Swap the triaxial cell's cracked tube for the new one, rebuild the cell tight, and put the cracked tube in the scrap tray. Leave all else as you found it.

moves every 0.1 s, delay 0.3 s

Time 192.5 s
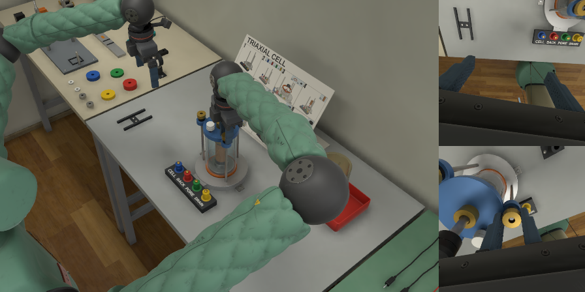C545 R507732490500600500532500405027e540648371 L448703528500600500547500412110e333691550

R501499499500550499500
R501499498500532500500
hold
hold
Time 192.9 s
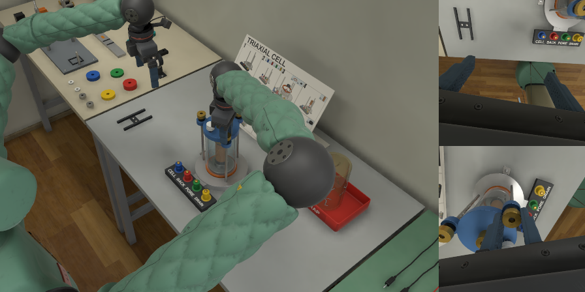C545 R507732490500600500454500411027e533638372 L449703528500600500547500412110e333691550

hold
R501498498499499500510
R501498498499496500500
R501498498500488500500
R500499498500479500500e506513507
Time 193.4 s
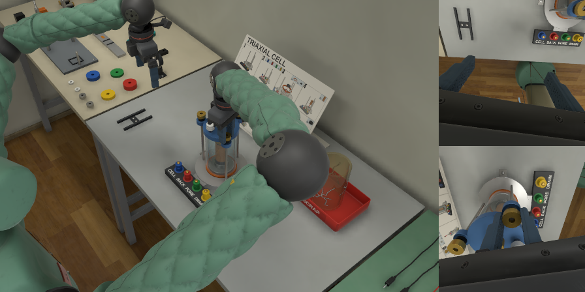C545 R507732490500600500438500422027e530634372 L449703528500600500547500412110e333691550

R499499499500465500500
R498498499500453500500
R500499498500448500500
R501499498500446500500
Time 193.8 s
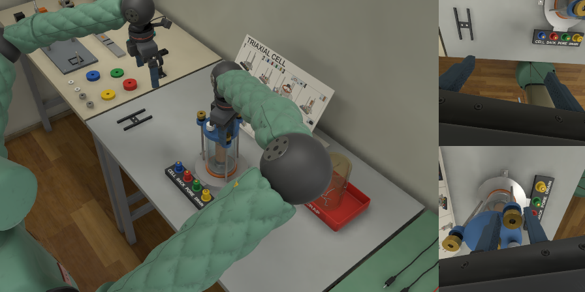C545 R507732490500600500451500413037e532636372 L449703528500600500547500412110e333691550

R500499499500445500500e515527506
R499499499500445500500
R499498498500445500500
R500499498500446500500e512526506
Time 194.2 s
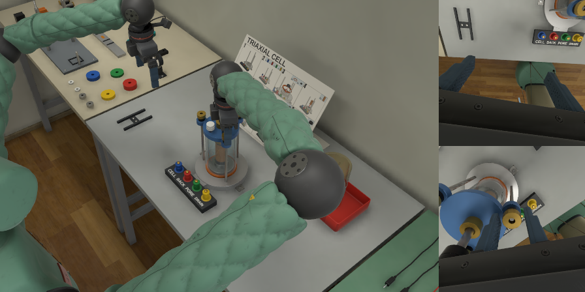C545 R507732490500600499523499403037e539646371 L449703528500600500547500412110e333691550

R500499499500446501500
R500499499500447501500e509524507
R500499498500447500500
R499498498500446500500
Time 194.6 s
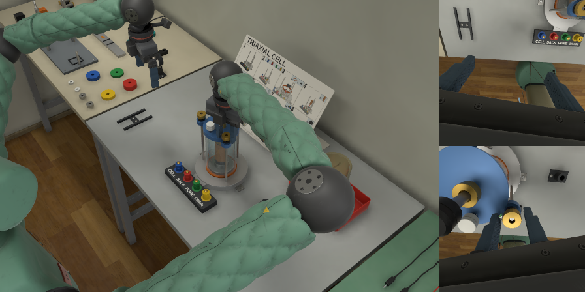C545 R507732490501600500587499452037e545656371 L449703528500600500547500412110e333691550

R499498499500446500500e507522507
R500499499500446501500
R500499498500447501500e506520506
R500499498500445500500
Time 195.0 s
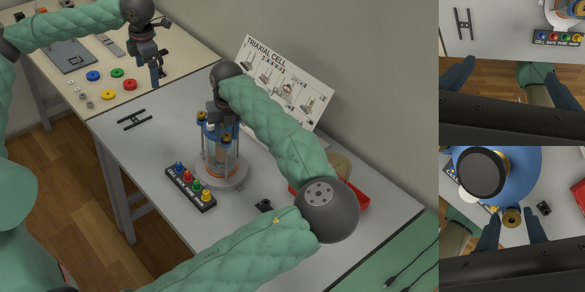C545 R507732490500600499598500519037e549664371 L449703528500600500547500412110e333691550

R500498498500446500500
R500499499500446500500e504520507
R500499499500446500500
R499498499500446500500e503517506
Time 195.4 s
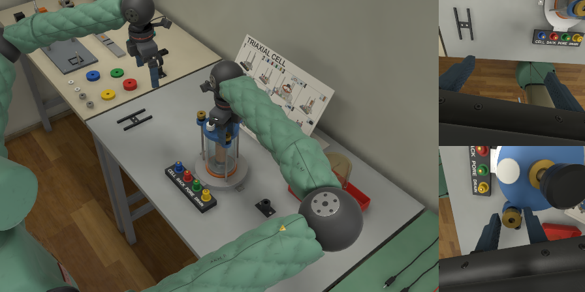C545 R507732490500600499545500590037e551671372 L449703528500600500547500412110e333691550

R500499498500446501500
R500499498500447500500
R500499499500446500500e501514507
R499499499500449500500
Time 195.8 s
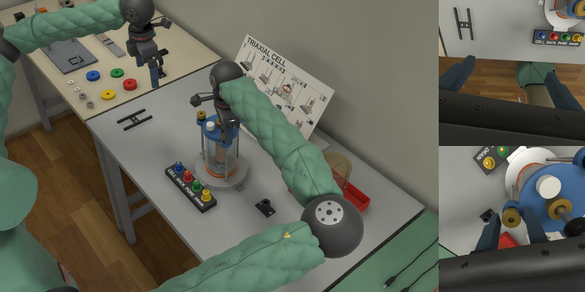C545 R507732490500600500466500594037e553678372 L449703528500600500547500412110e333691550

R499498499500469500500
R500499498500488500500
hold
hold
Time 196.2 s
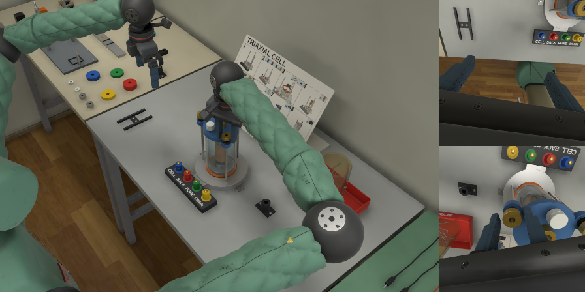C545 R507732490500600500409500542037e554683373 L449703528500600500547500412110e333691550

R499498499500502500463
R499498499500505500500
R500499498500511500500
R500499498500520500500
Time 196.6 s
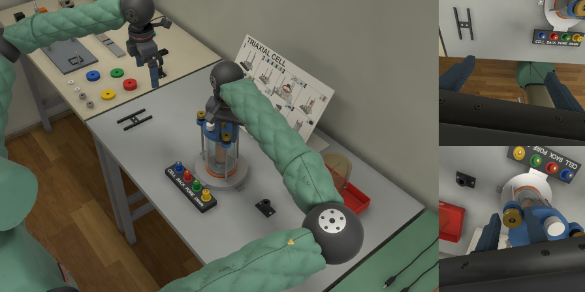C545 R507732490500600500405500532037e555684373 L449703528500600500547500412110e333691550

R500499498500535500500
R500499498500547500500e497492502
R500499498500553500500
R500499498500555500500
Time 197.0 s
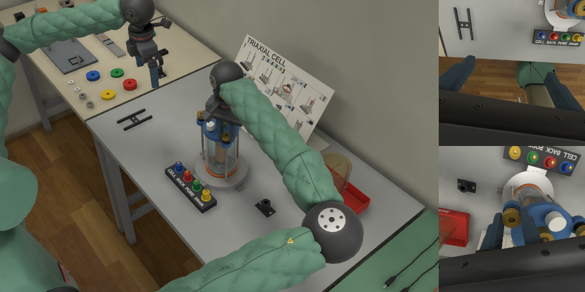C545 R507732490500600500412500548026e554683373 L449703528500600500547500412110e333691550

R500499498500554499500e495489504
R500499499500555499500
R500499499500555500500e494488504
R500499499500554500500
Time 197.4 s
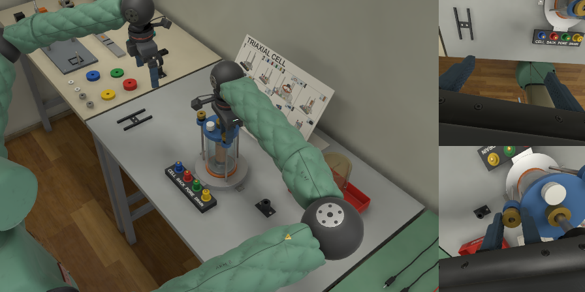C545 R507732490500600500468500595026e553678372 L449703528500600500547500412110e333691550

R500499499500554499500
R500499499500555499500e493486505
R500499499500554500500
R500499499500554500500
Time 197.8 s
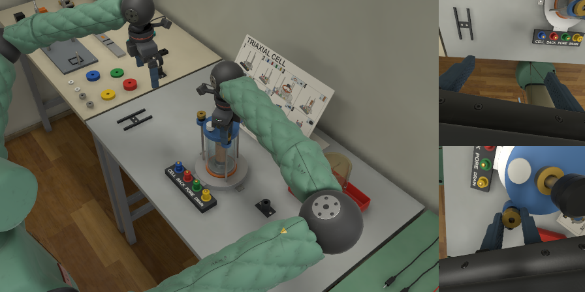C545 R507732490500600500546500589026e551671372 L449703528500600500547500412110e333692550

R500499499500553500500e492486505
R500499499500555499500
R500499499500554499500
R500499499500555499500e489485506
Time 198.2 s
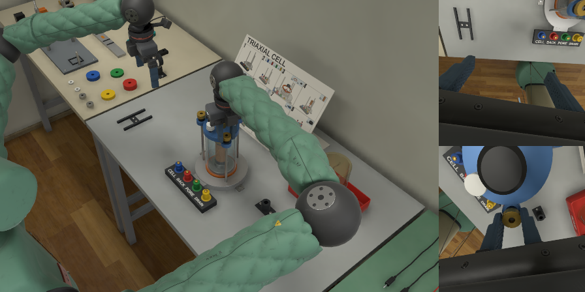C545 R507732490500600500596500527026e549664371 L449703528500600500547500412110e333691550

R500499499500554499500
R500499499500555500500e488483506
R500499499500556500500
R500499498500555499500
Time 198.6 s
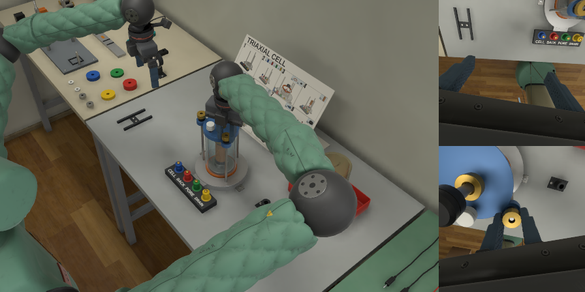C545 R507732490500600499586500449027e545656371 L449703528500600500547500412110e333691550

R499498498500555499500e484480508
R499498499500556499500
R500498499500555500500
R500498499500551500500
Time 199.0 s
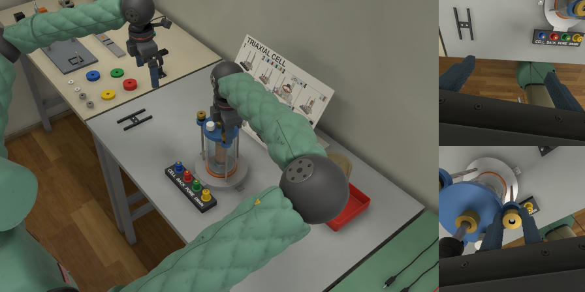C545 R507732490500600500523500403027e540647371 L449703528500600500547500412110e333691550

R501498498500534500500
R501498498500513500500
hold
hold
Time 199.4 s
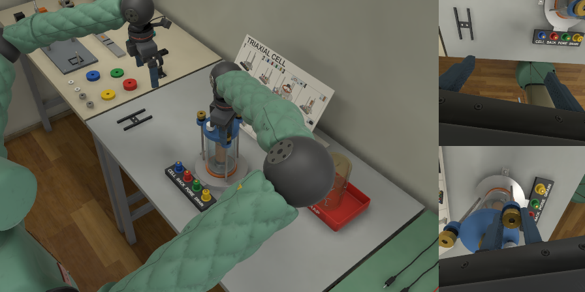C545 R507732490500600500447500415027e532637372 L448703528500600500547500412110e333691550

R500498499500501500540
R500498499500501500540
R500498499500501500540
R500498499500501500540
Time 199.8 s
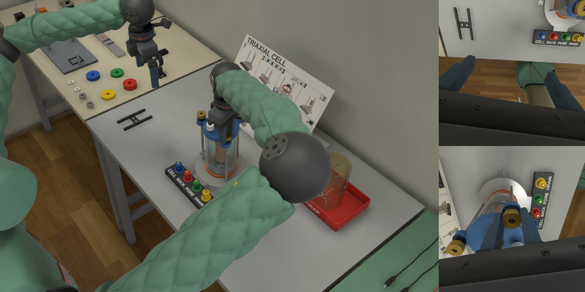C545 R507732490500600500438500421026e531636372 L449703528500600500547500412110e333691550

R500498498500500500540
R500498498500500500537
hold
hold
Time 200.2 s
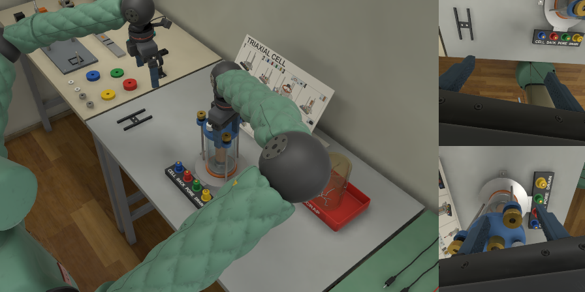C545 R507732490500600499438500422083e531636372 L449703528500600500547500412110e333691550

R499495499
R499488499e496499505
R500477497
R500465495
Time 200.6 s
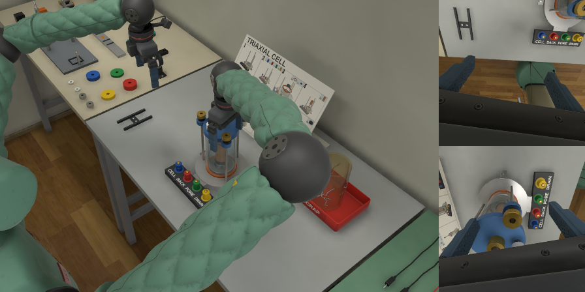C545 R507732490500600499438499422110e531635372 L449703528500600500547500412110e333691550

R501459488
R502461478
R503468465
R503478456
